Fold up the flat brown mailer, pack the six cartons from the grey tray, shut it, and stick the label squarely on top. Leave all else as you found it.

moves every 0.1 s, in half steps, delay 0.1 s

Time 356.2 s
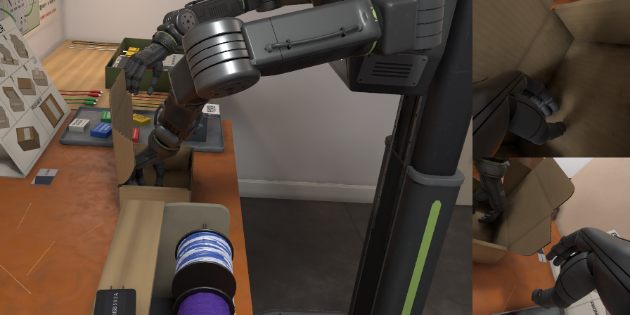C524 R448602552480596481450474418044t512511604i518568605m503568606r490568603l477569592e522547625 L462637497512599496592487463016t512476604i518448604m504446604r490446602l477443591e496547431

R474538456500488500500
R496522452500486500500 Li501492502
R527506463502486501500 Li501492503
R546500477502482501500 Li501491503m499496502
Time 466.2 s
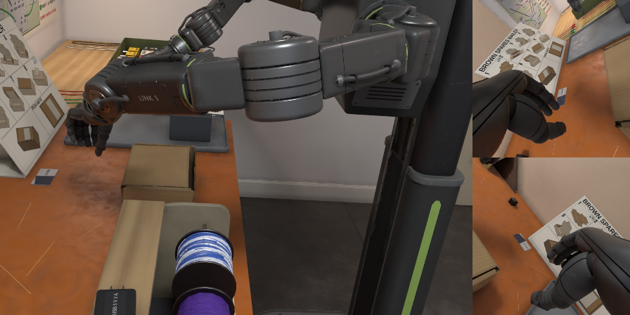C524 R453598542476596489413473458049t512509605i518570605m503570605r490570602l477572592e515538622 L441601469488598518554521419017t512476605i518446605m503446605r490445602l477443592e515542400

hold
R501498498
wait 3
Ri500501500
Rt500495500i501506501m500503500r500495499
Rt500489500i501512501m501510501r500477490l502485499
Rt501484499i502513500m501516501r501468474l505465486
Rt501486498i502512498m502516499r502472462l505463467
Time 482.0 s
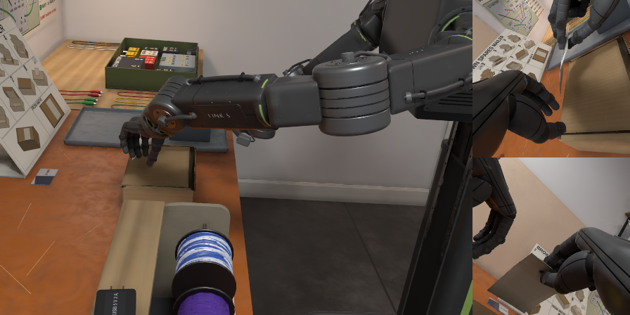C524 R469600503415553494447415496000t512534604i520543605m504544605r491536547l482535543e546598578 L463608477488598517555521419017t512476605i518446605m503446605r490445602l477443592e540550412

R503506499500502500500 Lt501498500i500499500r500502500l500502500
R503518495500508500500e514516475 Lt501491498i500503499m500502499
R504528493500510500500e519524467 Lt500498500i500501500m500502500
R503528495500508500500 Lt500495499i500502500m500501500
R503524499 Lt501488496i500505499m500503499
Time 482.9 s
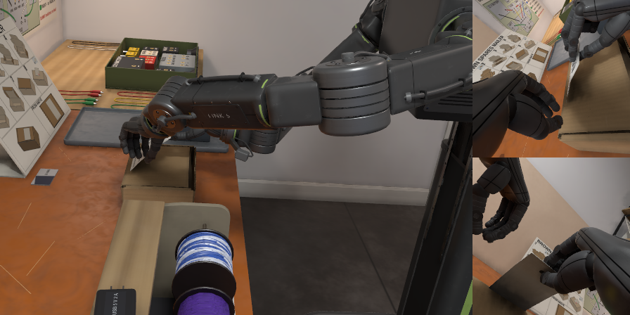C524 R470608502415553499447415499000t512534604i520543605m504544605r491536547l482535543e550603573 L463608477488598517555521419011t513471604i518448605m503448606r490447602l477445592e540550412

R518532502499500497500e530522491 L488518559480504487500t500502500
R518532502501500496500e527518491 L479530591470504480500
R518530505500500493500 L475536603465504480500
R517528504501500491500 L480536592472504484500
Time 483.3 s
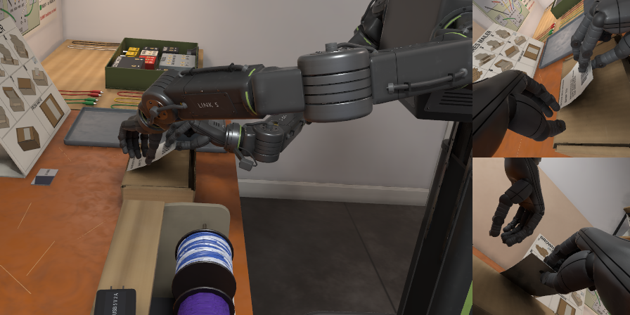C524 R473613502416554499446416499000t512534604i520543605m504544605r491536547l482535543e554606573 L461612485495600509554510416013t513473605i518448605m503448606r490447602l477445592e534548422

R518526502499500490500 L490536570
R514522500501500491500 L498534547492500497500
Rt500506498 L502530530
L503524517
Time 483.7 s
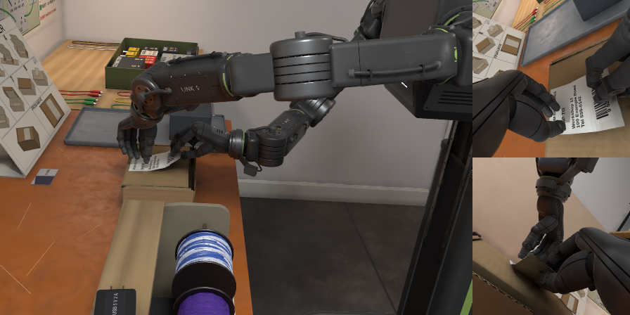C524 R476618503420559499441420498000t512534604i520543605m504544605r491536547l482535543e557607573 L459619499503600496553495415013t513474605i518448605m503448606r490447602l477445592e527551442

L502520508
L502512504
hold
L503508499m500499500
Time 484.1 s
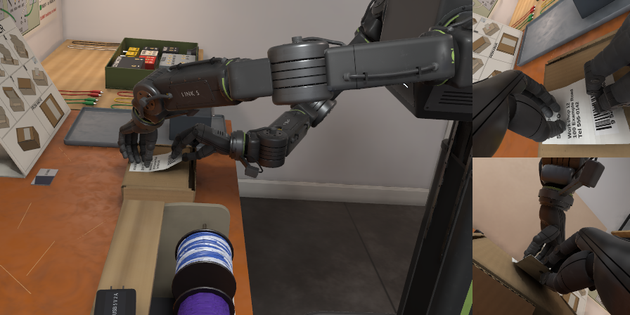C524 R476619503420560499440420498000t512534604i520543605m504544605r491536547l482535543e557607573 L459622501503600496553495415012t513474605i517450605m503449605r490447602l477445592e527552444

Li500497501e501500506
Li500496501
Lm500498501
Li500495501
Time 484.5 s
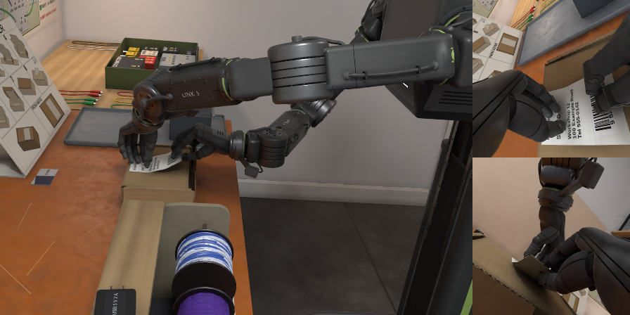C524 R476619503420560499440420498000t512534604i520543605m504544605r491536547l482535543e557607573 L458622501502600496553495415011t513474605i517450605m503449605r490447602l477445592e527552444

Lm500497501
Rt500503499i500498499m500498499 Li501494501
Rt501500500i500499500m500499500 Li501494502
Rt500499500i500501500m500501500 Li501494502m500497502
Rt500498500i500502500m500502500
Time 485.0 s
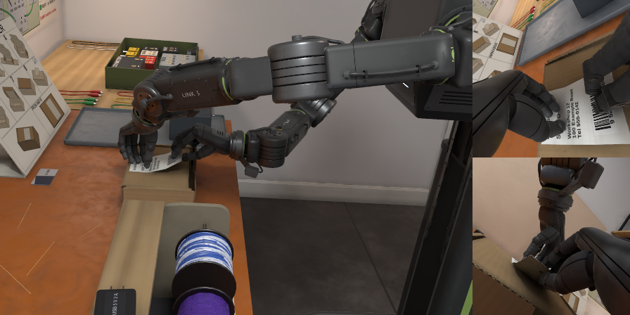C524 R476619503420560499440420498000t512533604i520544606m504544605r491536547l482535543e557607573 L458622501502600496553495415012t513474605i518450605m504448604r490447602l477445592e527552444

Rt500498500i500503500m500503500 Li500493502
Rt500497500i500504500m500504500
Rt501493500i500508500m500507500r500500501l500500501 Lm499497502
Rt501492500r500498505l500498505 Li500493502
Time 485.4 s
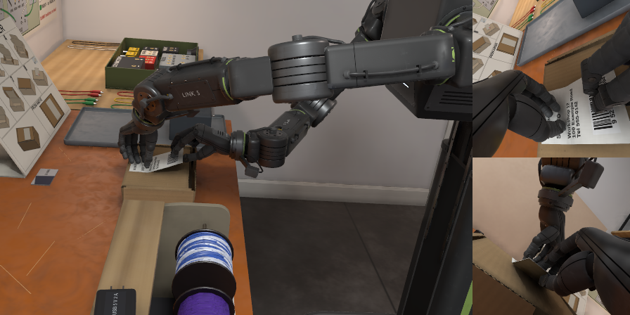C524 R476619503420560499440420498003t511531604i520546605m504547605r491536547l482535543e557607573 L459622501502600496553496415012t513474605i518449605m504448605r490447602l477445592e527552444

Rt501493500m501504501r500499504 L503506499i500492502
Rt501495500l500499502 Lm500496502
Rr500500502l501500501
Rt501498500l501500501
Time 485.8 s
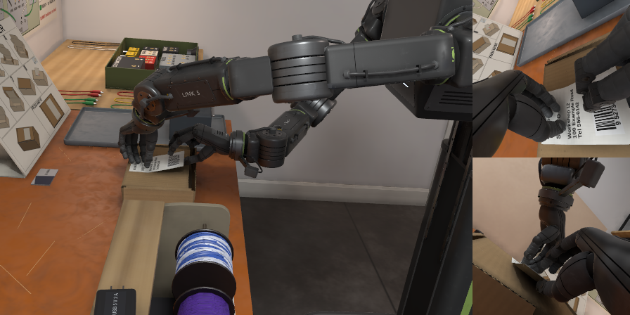C524 R476619503420560499440420498017t512523604i520553605m505553605r491535551l482533547e557607573 L459622501502600496553495415012t513474605i517449605m503448605r490447602l477445592e527552444

hold
Rt501502500r500500502l500500501 Li501492501
Rt500503500l500500502
Rt500504500
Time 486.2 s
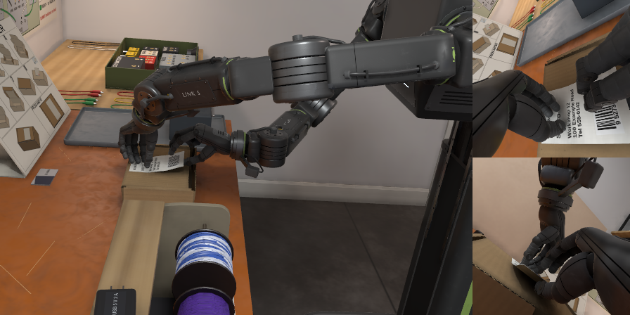C524 R476618503420560499440420498018t513522604i520553605m505553606r491534554l482533549e557607573 L459622500502600496553495415014t513474605i518447605m503448605r490447602l477445592e527552444

Rr500500501
hold
Rr500499501
R504500501 Li500495502m500496502
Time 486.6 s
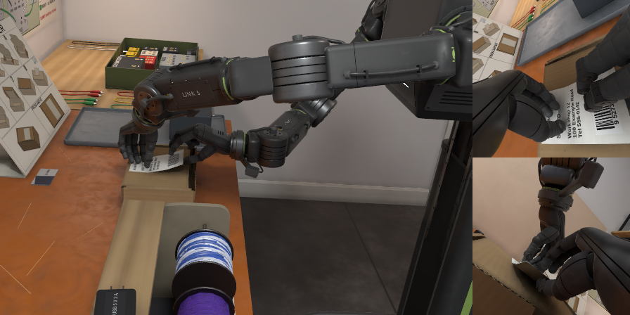C524 R476619503420560499440420498015t513525604i520553605m505553606r491534555l482533550e557607573 L459622500502600496553496415014t513474605i518446605m503448605r490447602l477445592e527552444

R515502503
R527504503 Li500496501
R534504503e528516504 Lm500496501
R541502503e537522502
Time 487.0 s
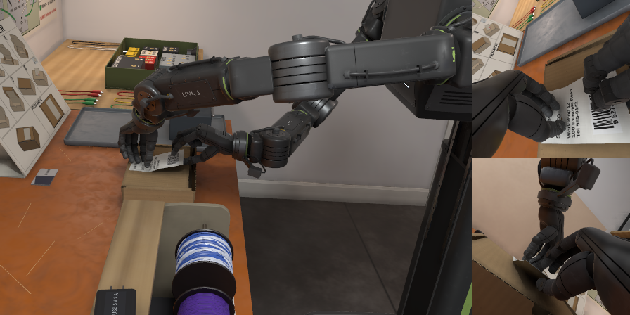C524 R478619503420560499440420498015t513525604i520553605m505553606r491533556l482533550e558608573 L459622501502600496553496415014t513474604i518446606m503448606r490447602l477445592e527552444

R547498505e543522504
R552500505e548522503 Li500496501
R553508503e552520501 Li500497501
R546524503
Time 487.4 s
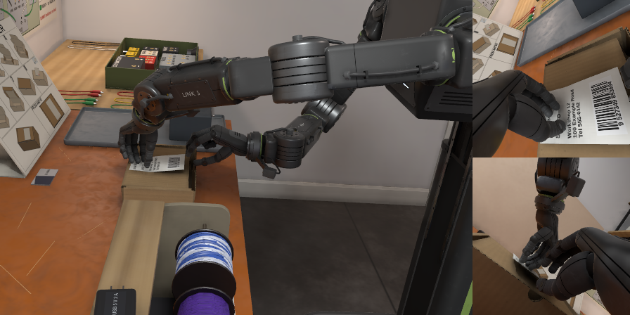C524 R487619503420560499440420498015t513525604i520553605m505553606r491533556l482533550e568612574 L459622501502600496553496415014t513474604i518446606m503447605r490447602l477445592e527552444

R529544502
R509558501 Li500498501m500497501
R496556499
R488542500 Lm500498501
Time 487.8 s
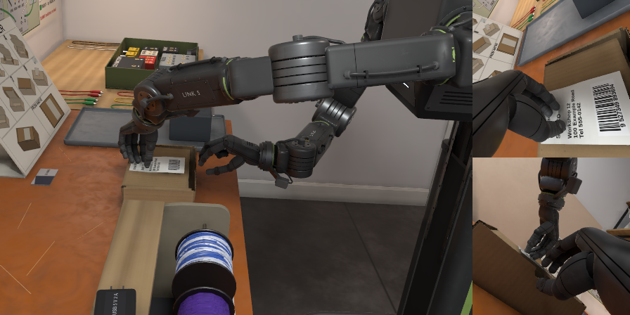C524 R492625504420560499440420498015t513525604i520553605m505553606r491533556l482533550e572614574 L459622501502600496553496415014t513474604i518447606m503447605r490447602l477445592e527552444

R493522500 Li500498500
hold
Ri500501500m500501500
Lm500499501
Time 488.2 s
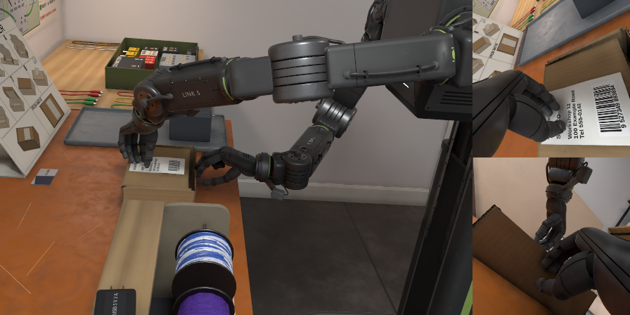C524 R491631504420560499440420498014t513525604i520552605m505552605r491533556l482533550e572614573 L459622501502600496553496415014t513474604i518447605m503447605r490447602l477445592e527552444

Ri500501500
Rm500502500 L508506498i500499500
Ri500501500 L520508499m499500501
L533508500
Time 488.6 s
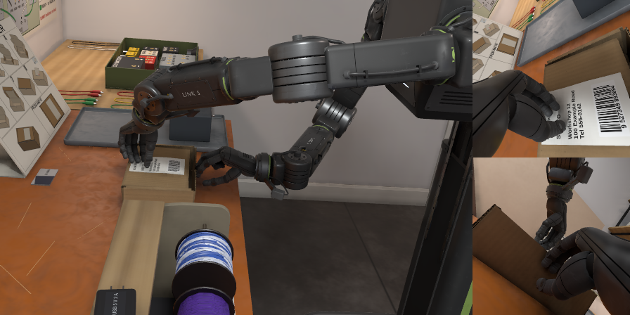C524 R490631504420560499440420498014t513525604i520553605m505552605r491533556l482533550e572614573 L459622501502600496553496415014t513474604i518447605m503447605r490447602l477445592e527552444

Ri500502501 L542508501
L542508501i501500501
Rm500502501 L544508502
L544510502i501500501m501499501
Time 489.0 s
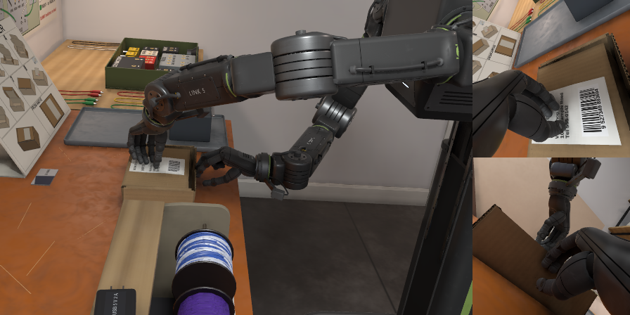C524 R491631504420560499440420498015t513525604i520553605m505553605r491533556l482533550e572614573 L465622501501600496553496416014t513474604i518447605m502448606r490447602l477445592e528548438

L544510502e502480487
Rm500502501 L543510500
Ri501503500 L545510501
L545510501
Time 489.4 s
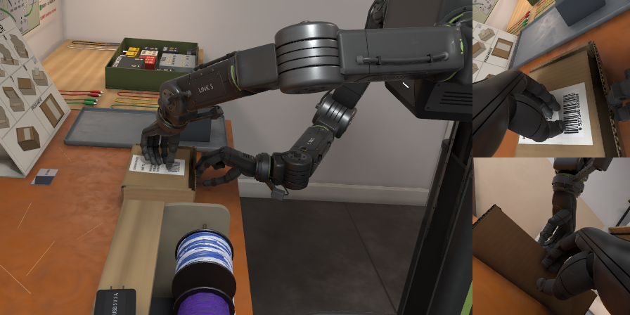C524 R491631504420560499440420498015t513525604i520553605m505553605r491533556l482533550e572614573 L471622501501600496553496415013t513474604i518448606m503448606r490447602l477445592e528544436

L544508502
L539508502i500499500
L526508500
Rm499502501
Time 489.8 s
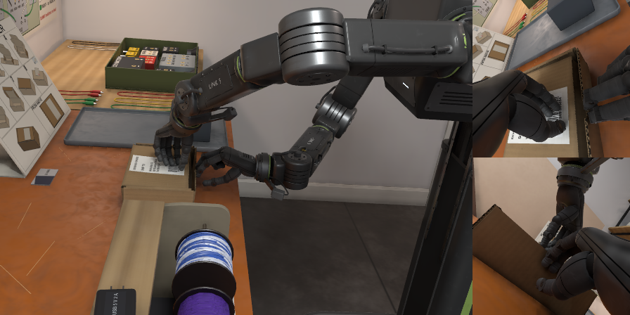C524 R491631504420560499440420498015t513525604i520553605m505553605r491533556l482533550e572614573 L478622502502600496553496415013t513474604i518448606m503448605r490447602l477445592e529539434

hold
Ri500502501
hold
R503498502t499495500i500508501m500508501 L506500499t500504500i499496499m500494500r500496500l500496500
R518490505t499489500i500515500m500515501 L506482499t500510500i499489499m501487500r500491500l500492500
R531478511t500485500i500523499m501522500 L507462493t500515500i499482499m501481500r500486500l499486500e506474487
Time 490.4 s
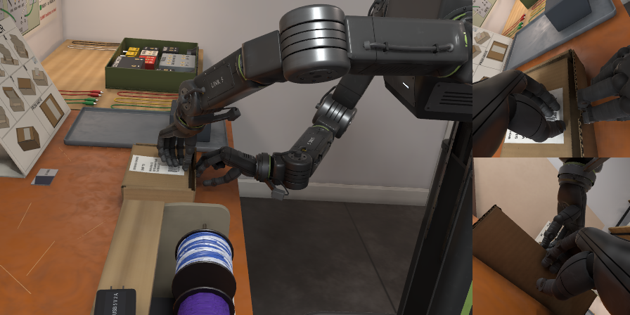C524 R491631504420560499440420498017t513524604i520554605m505554605r491533556l482533550e572614573 L479622502502600496553496415015t513474605i518447605m503447605r490447602l477444592e529539434

R534462525t500483500i499526497m501520499 L511442479t500517500i500482500m500480499r500484500l500483499e513458473
R525448542t500484500i500515499 L523434458t500518500i501484500m499484499r500486500l501486498
R512434563i500504501m500505500 L531430434t500512500m499492500r500488500l501492498
R502426573i500497501e499478571 L537428417i500496500
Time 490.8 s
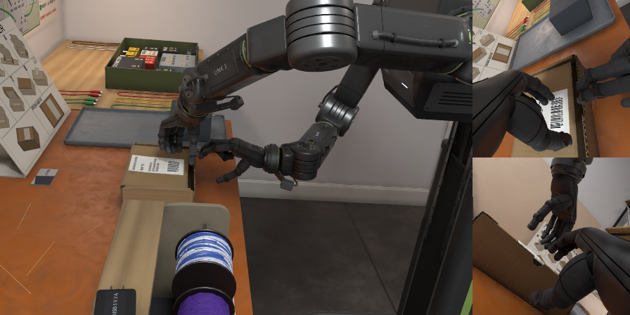C524 R496624509420560499440420498065t512503605i520583604m506579605r491533556l482533550e575613581 L481613497502600496553495415061t513496605i517423605m503422605r490427603l477424591e533531426

R499422575i500496501m500499500e495474573 L537426410
R497422574e493470569 L540426406
R497426574e495470566 L541428408
R496436564e496470557 L535438420
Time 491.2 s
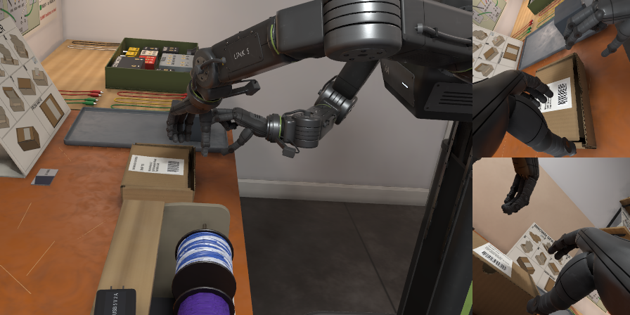C524 R495610522420560499440420498066t512500604i520579605m505579605r491533556l482533550e575608595 L487600481502600496553496415066t513500605i517421605m503421605r490421603l477422590e544524409

R500460540 L524460451
R501482517 L511482479
hold
hold
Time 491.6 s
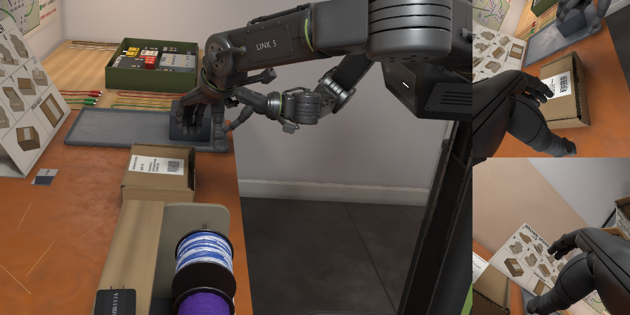C524 R495604529420560499440420498066t512500604i520578605m505579605r491533556l482533550e575606599 L491593473502600496553496415066t513500605i517421605m503421605r490421603l477422590e550523404

hold
hold
hold
L503498499
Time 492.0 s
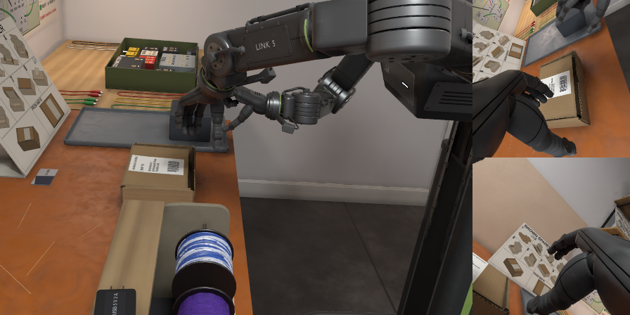C524 R495604529420560499440420498066t512500604i520578605m505579605r491533556l482533550e575606599 L491593472503600496553495415066t513500605i517421605m503421605r490421603l477422590e550523404

hold
hold
hold
hold
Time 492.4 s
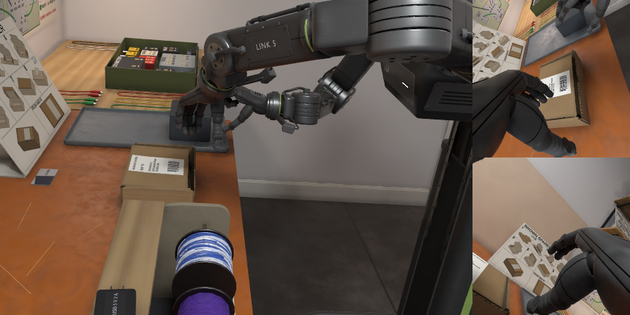C524 R495604529420560499440420498066t512500604i520578605m505579605r491533556l482533550e575606599 L491593472503600496553495415066t513500605i517421605m503421605r490421603l477422590e550523404

hold
hold
hold
hold
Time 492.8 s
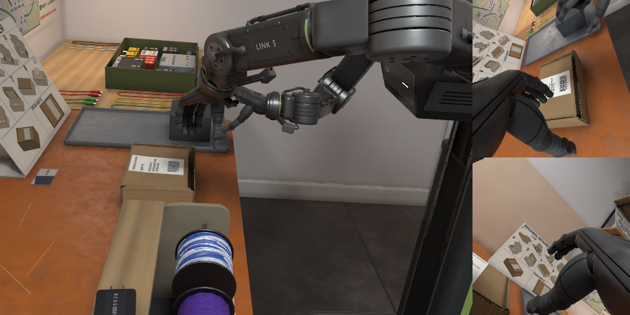C524 R495604529420560499440420498066t512500604i520578605m505579605r491533556l482533550e575606599 L491593472503600496553495415066t513500605i517421605m503421605r490421603l477422590e550523404

done
